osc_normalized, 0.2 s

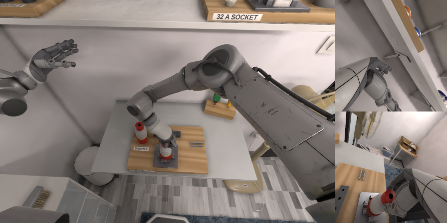R 474 58 182, 0 0 -100, -43 -90 0, 34, tips 14 24 134, 26 74 135, 7 75 135, -11 44 65. L 584 397 541, 43 -90 10, -90 -43 -3, 104, tips 9 10 133, 25 -112 135, 7 -113 135, -11 -113 131. Camera 132 13 817, 63 7 -77, 11 -99 0

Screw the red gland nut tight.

[-0.002, 0.000, 0.000, -0.005, -0.001, -0.684, 0.62, 0.000, 0.000, 0.000, 0.000, 0.000, 0.000, 0.000, 0.000, 0.000, 0.000, 0.004, -0.013, 0.000, 0.000, 0.000, 0.000, 0.000, 0.000, -1.00, 0.000, 0.000, 0.000, 0.000, 0.000, 0.000, 0.000, 0.000, 0.000, 0.000, 0.000, 0.000]
